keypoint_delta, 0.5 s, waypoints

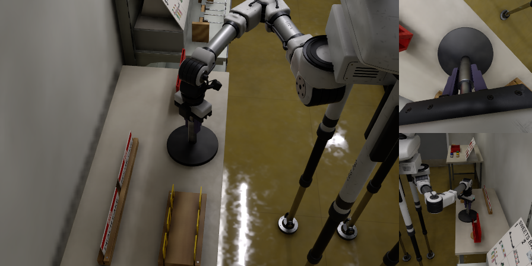R -13 988 850, -1 100 -1, 74 0 -68, 26. Base. Camera 1845, 1 77 64, 100 -1 0

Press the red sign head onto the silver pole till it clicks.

R497501501474501527528500473 B500500500
